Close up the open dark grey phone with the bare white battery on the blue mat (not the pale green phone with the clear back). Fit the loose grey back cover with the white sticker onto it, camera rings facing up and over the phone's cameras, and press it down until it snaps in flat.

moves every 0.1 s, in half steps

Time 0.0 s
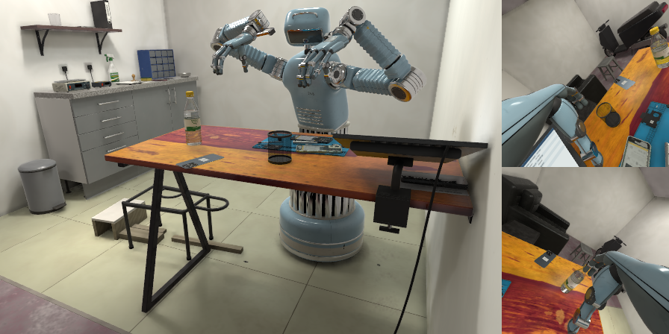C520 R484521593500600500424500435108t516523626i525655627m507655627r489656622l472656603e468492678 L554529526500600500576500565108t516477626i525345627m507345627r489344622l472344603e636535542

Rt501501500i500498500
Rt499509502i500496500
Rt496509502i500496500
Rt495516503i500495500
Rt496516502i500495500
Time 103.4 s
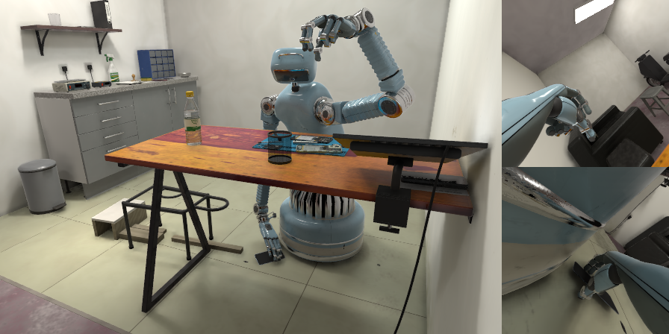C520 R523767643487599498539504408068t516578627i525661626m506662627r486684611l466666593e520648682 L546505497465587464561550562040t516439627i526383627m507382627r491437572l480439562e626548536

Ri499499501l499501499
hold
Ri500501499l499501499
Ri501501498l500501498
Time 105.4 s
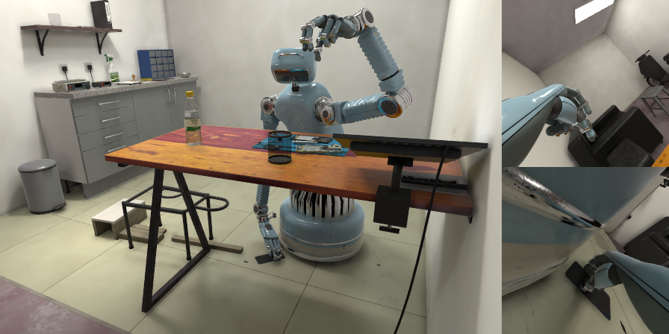C520 R523767643487599498539503408054t518592622i526662625m506662627r486684611l466667592e520648682 L546505497465587464561550562040t516439627i526383627m507382627r491437572l480439562e626548536

Rt500501499l499501499
Ri500499500
Ri499499500l499501499
R498502500t500499500i499499501l500501498
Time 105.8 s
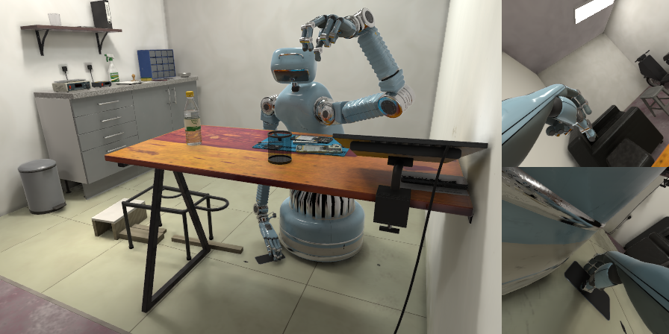C520 R523767643487599498539503408053t518593621i526662624m506662627r486684611l465667591e520648682 L546505497465587464561550562040t516439627i526383627m507382627r491437572l480439562e626548536

R498498500t500499501
R500492500
R500490502l500501499
R498490502502502498500t500501500i499500500
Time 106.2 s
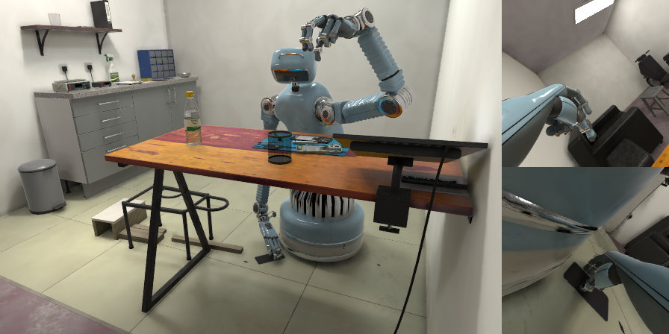C520 R523765643487599500539505408053t518592622i526661625m506662627r486684611l466666593e521647690 L546505497465587464561550562040t516439627i526383627m507382627r491437572l480439562e626548536

R492494500502506492500
R490496502502506490500t500501499
R490498502502506492500t500502499l499501499
R494500502
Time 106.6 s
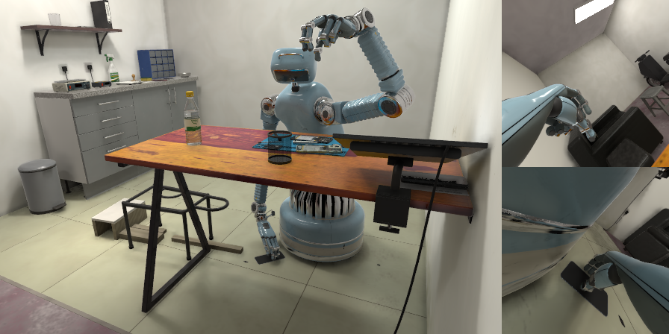C520 R521765643493600502535505407052t519593621i525661625m506662627r486684611l465667591e519646691 L546505497465587464561550562040t516439627i526383627m507382627r491437572l480439562e626548536

R498500498500502498500t500499500l500501498
Rt500499500l500501498
hold
Rt500498501l499501499
Rt500497501l499501499
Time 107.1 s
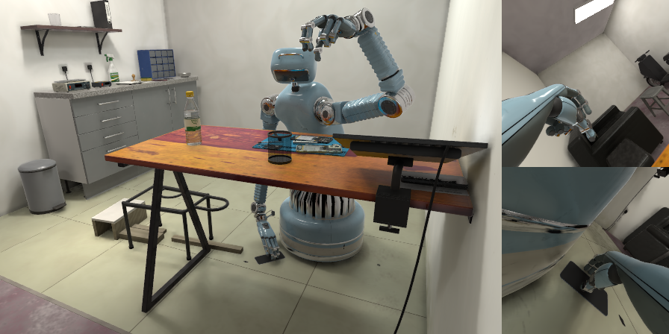C520 R521765643494600502534504406052t518593621i525661625m506662627r486684611l466666593e519647690 L546505497465587464561550562040t516439627i526383627m507382627r491437572l480439562e626548536

hold
Rt500497501l500501498
hold
Rt499497501
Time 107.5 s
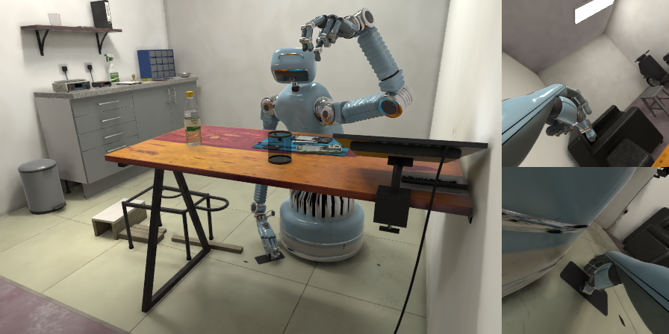C520 R521765643493600502534504406056t518590622i525661625m506662627r486684611l466665594e519647690 L546505497465587464561550562040t516439627i526383627m507382627r491437572l480439562e626548536

Rl500501499
Rt499497501
hold
Rt500497501
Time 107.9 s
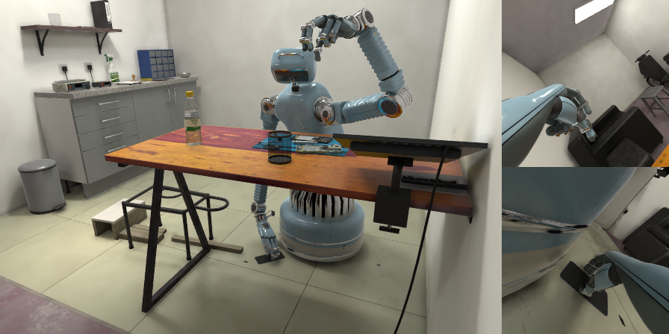C520 R521765643493600502534504406060t517586623i525661625m506662627r486684611l466666593e519647690 L546505497465587464561550562040t516439627i526383627m507382627r491437572l480439562e626548536

Rl500501499
Rt500497501
Rl499501499
Rt499497501l499501499
R500500502t499497501l499501498
R500500502500500504500t499497501l500501498
R500502500
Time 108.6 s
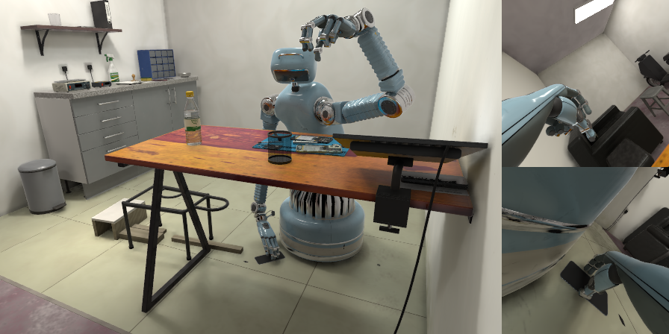C520 R521765643492600502534505406065t517581625i525661625m506662627r486684611l465666593e519646691 L546505497465587464561550562040t516439627i526383627m507382627r491437572l480439562e626548536

Rl500501498
R500502500l500501498
R500504500l500501498
R500504500l499501499
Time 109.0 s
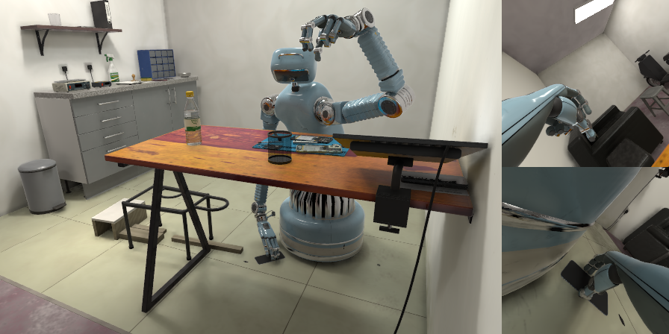C520 R521765643492600502534505406065t516580625i525661625m506662627r486684611l467663596e519647689 L546505497465587464561550562040t516439627i526383627m507382627r491437572l480439562e626548536

Rl499501499
R500502500
R500504500l500501498
R502504500
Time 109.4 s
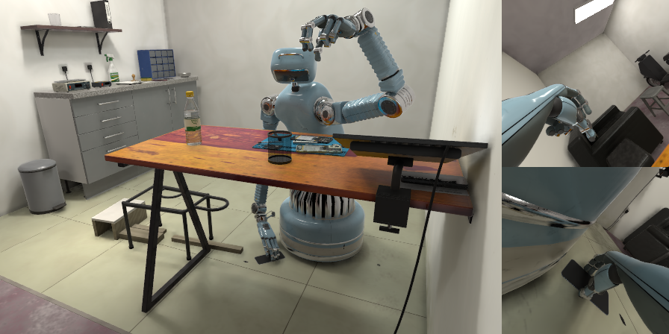C520 R521766643492600502534505406065t516580625i525661625m506662627r486684611l466663596e519647686 L546505497465587464561550562040t516439627i526383627m507382627r491437572l480439562e626548536

R500504500
Rl500501499
R500504500
hold
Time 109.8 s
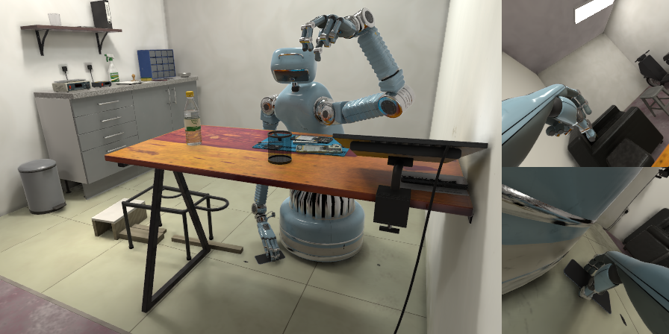C520 R521767643492600501534504406066t516580625i525661625m507662627r486684611l467662597e519647683 L546505497465587464561550562040t516439627i526383627m507382627r491437572l480439562e626548536

hold
hold
Rt501506498
hold
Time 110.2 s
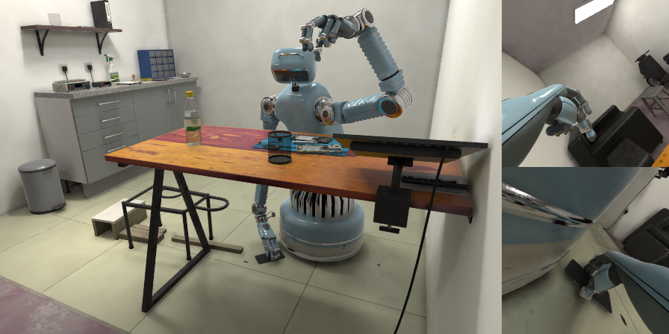C520 R521767643492600501534504406065t517581625i525661625m506662627r486684611l467662597e519647683 L546505497465587464561550562040t516439627i526383627m507382627r491437572l480439562e626548536

Rt501506498
Rt501506498
Rt501506498i501499500
Rt501506497i501498500
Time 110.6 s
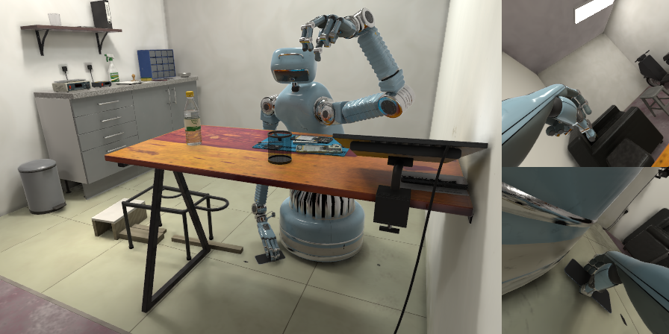C520 R521767643492600501534504406059t518587623i525662625m506663627r486684611l467662597e519647683 L546505497465587464561550562040t516439627i526383627m507382627r491437572l480439562e626548536

Rt501506498i501497501
Rt501506497
Rt501506497i500499501
Rt501503498i499499501
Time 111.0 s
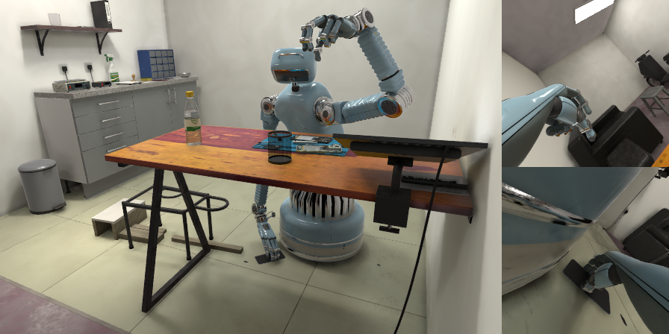C520 R521767643492600501534504406051t519594620i526660625m506662627r486684611l467662597e519647683 L546505497465587464561550562040t516439627i526383627m507382627r491437572l480439562e626548536

Rt500502499i498499501
hold
Rt499497502i498500501
Rt500497502i499501500
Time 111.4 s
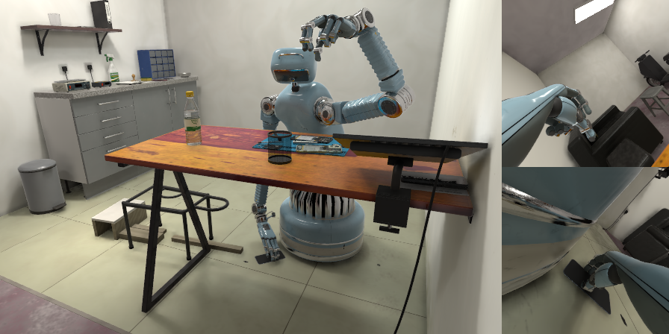C520 R521767643492600501534504406050t519595620i524661626m506662627r486684611l467662597e519647683 L546505497465587464561550562040t516439627i526383627m507382627r491437572l480439562e626548536

Ri500501500
Rt500497502i502501499
Ri503502498
Rt500497501
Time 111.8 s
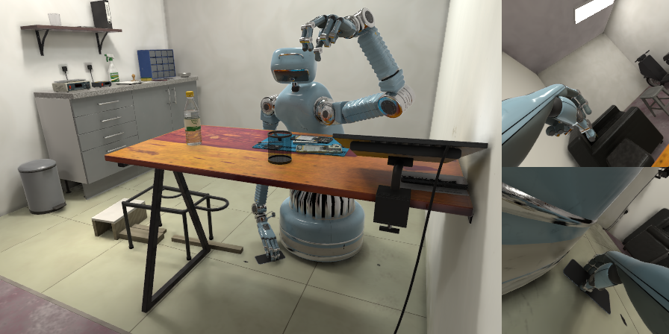C520 R521767643492600501534504406054t519592622i526661625m506662627r486684611l467662597e519647683 L546505497465587464561550562040t516439627i526383627m507382627r491437572l480439562e626548536

Rt500497501i502501499
Rt500497501i499499500
Rt500497501i498499501
Rt499497501i498499501
Rt499497501
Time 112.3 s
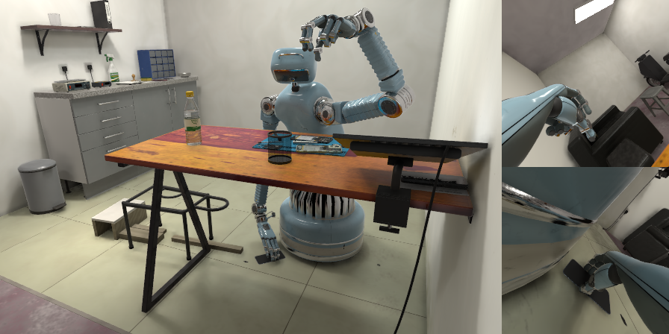C520 R521767643492600501534504406058t519588623i525662625m506662627r486684611l467662597e519647683 L546505497465587464561550562040t516439627i526383627m507382627r491437572l480439562e626548536

Rt499497501
Rt500497501
Rt500497501
R498500500t500497501
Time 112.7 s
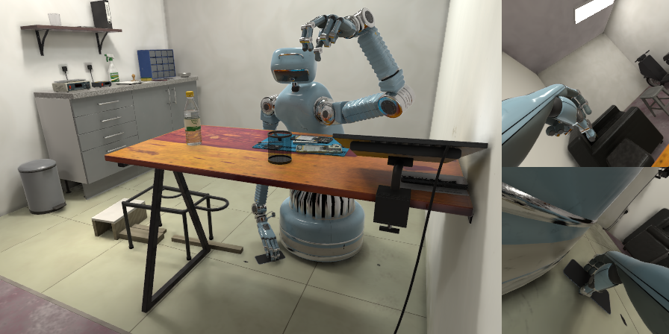C520 R521766643492600501534504406062t518584624i525662625m506662627r486684611l467662597e519647683 L546505497465587464561550562040t516439627i526383627m507382627r491437572l480439562e626548536

R498496500t499497501
R500492500t499497501
R502490502t499497501
R502490500t500497501
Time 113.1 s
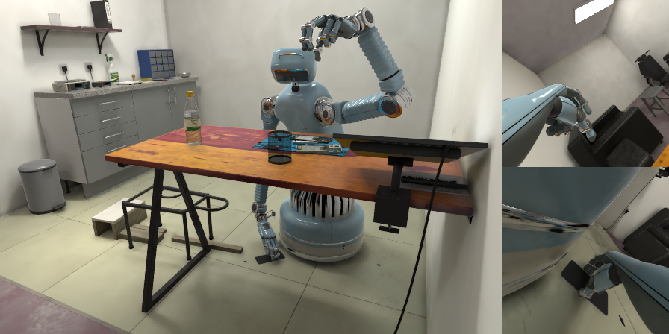C520 R521765643492600502534505406065t517581625i525661625m506662627r486684611l467662597e519647690 L546505497465587464561550562040t516439627i526383627m507382627r491437572l480439562e626548536

R500492502t500497501
R500494500t500497501
Rt499497501
Rt499497501
Rt499497501
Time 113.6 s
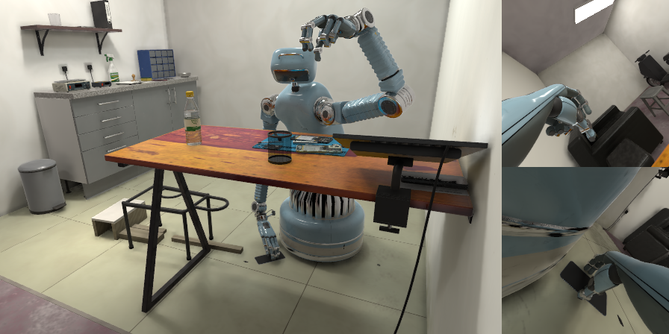C520 R521764643492600502534505406070t516576627i525661625m506662627r486684611l467662597e520646693 L546505497465587464561550562040t516439627i526383627m507382627r491437572l480439562e626548536

R500500500t499497501i500495502m500496501
Rt500497501
Rt500497501
Rt500497501i500497501m500498500
Rt499497501
Rt499497501m500498500
